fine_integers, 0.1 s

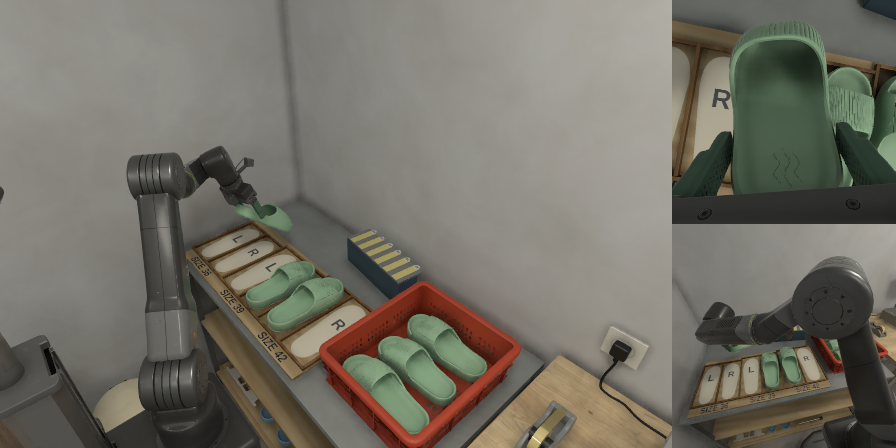R 510 448 265, 36 -2 -93, 25 -96 11, 84. Base. Camera -20 -688 1034, 51 65 -56, 78 -63 -3
50971,44838,26512,29961,4151,5491,8412,0,0,0

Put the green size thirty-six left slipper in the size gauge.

49706,50118,25855,30227,3072,6073,7866,-13,-4,-2
